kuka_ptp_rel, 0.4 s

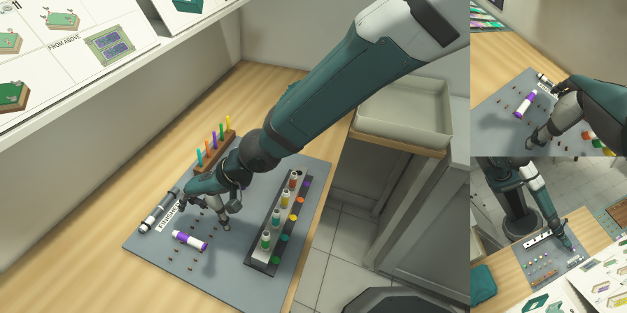R joints -15 53 91 -2 15, 685 189 872, -1 15 -99, 100 6 0, 72, tips 15 -12 123, 15 106 124, 6 44 74. Torso joints 682. Camera 434 451 1383, 38 -62 -68, -87 -49 -4

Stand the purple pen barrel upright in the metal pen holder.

PTP_REL {A1 -0.97, A2 2.11, A3 -3.29, A4 1.20, A5 1.68}
